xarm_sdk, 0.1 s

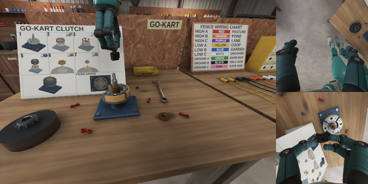R 440 -234 181, 2 1 -100, -64 77 -1, 23, tips 0 -23 130, 12 25 132, -12 10 127. L 445 356 426, 0 0 -100, 0 -100 0, 126, tips 0 75 145, 12 -74 147, -12 -74 147. Base. Head -46 30. Camera 171 -65 212, 60 -62 -50, -72 -70 0
right.set_servo_cartesian([440.3, -233.6, 181.4, -179.6, 1.3, -140.6])
right.set_gripper_position(156)
right.move_thumb(0.0, -22.6, 130.4)
right.move_index(11.5, 24.7, 132.3)
right.move_middle(-11.5, 10.5, 127.3)
left.set_servo_cartesian([445.0, 355.8, 425.6, 179.7, -0.1, 0.0])
left.set_gripper_position(850)
left.move_thumb(0.0, 75.1, 145.4)
left.move_index(11.5, -74.1, 146.5)
left.move_middle(-11.5, -74.1, 146.5)
base.move(0.0, 0.0, 0.0)
head.move(-45.9, 29.7)

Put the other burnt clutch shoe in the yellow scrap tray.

right.set_servo_cartesian([454.7, -284.0, 186.4, -179.3, 2.9, -148.0])
right.set_gripper_position(55)
right.move_thumb(0.0, -13.7, 125.6)
right.move_index(11.5, 9.0, 125.3)
right.move_middle(-11.5, 10.3, 127.4)
left.set_servo_cartesian([445.2, 355.3, 425.6, 179.7, -0.1, 0.0])
